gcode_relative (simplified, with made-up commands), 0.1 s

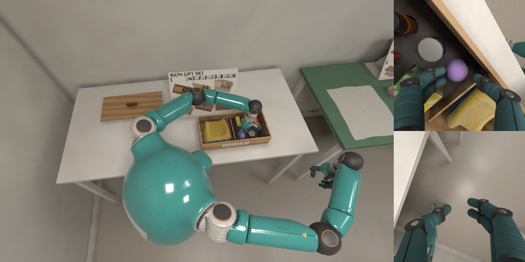R 530 -412 176, 1 1 -100, 0 -100 -1, 30, tips 0 -24 145, 12 23 147, -12 23 147. L 508 24 69, -14 1 -99, -98 -17 14, 50, tips 0 34 145, 12 -33 147, -12 -33 147. Base. Camera -65 -248 1101, 32 39 -86, 75 -66 -2

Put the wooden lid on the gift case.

T1 G91 G1 X0.0 Y0.0 Z0.0 A0.0 B0.0 C0.0 S29.9
T2 G91 G1 X-7.4 Y9.1 Z14.6 A0.2 B0.0 C2.8 S50.3
